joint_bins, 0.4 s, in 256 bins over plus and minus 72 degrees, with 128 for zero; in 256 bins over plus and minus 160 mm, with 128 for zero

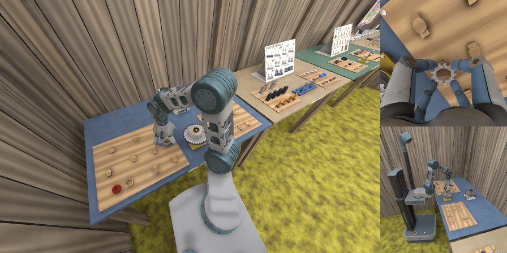R joints 19 -58 9 123 0 48 10, 462 141 45, 0 0 -100, 88 48 0, 51, tips 0 -35 157, 35 0 157, 0 35 157, -35 0 157. Torso joints 551. Base. Camera 14 140 673, 62 -19 -76, -30 -95 0

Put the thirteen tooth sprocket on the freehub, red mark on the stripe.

135 127 110 123 128 151 105 57 128 128 128 128 128 128 128 128 128 128 128 128 128 128 128 128
